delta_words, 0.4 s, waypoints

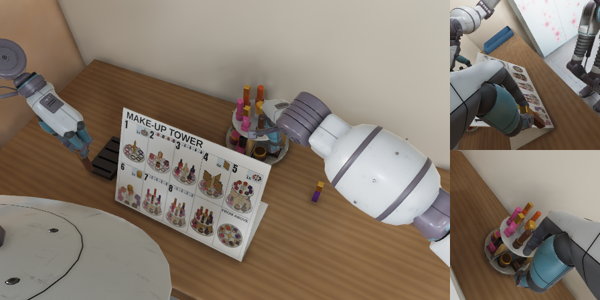R 112 718 569, -1 100 5, -9 -5 99, 19, tips 21 31 153, 23 86 155, 9 54 92. L -378 687 515, 6 100 -4, -88 7 48, 1, tips 22 -43 153, 24 -74 154, 9 -54 83. Base. Camera 923, -1 80 60, 100 1 0

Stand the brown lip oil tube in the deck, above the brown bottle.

R right 42 down 23 near 35 ccw 18 open 1t500500500i499500500m499500500 L right 14 up 101 away 5 tipaway 0 close 1t501488496i502512496m500499496 B500500500
